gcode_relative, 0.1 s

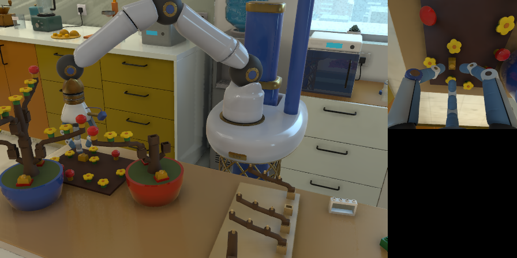R 424 -420 61, 0 -1 -100, 91 -41 0, 34, tips 0 -25 147, 22 12 146, -22 13 147. Base. Camera 1198 289 585, -84 -35 -42, -39 92 1

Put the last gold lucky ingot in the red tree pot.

G91 G1 X-0.5 Y-0.2 Z-2.7 A0.0 B0.0 C0.0 S34.2
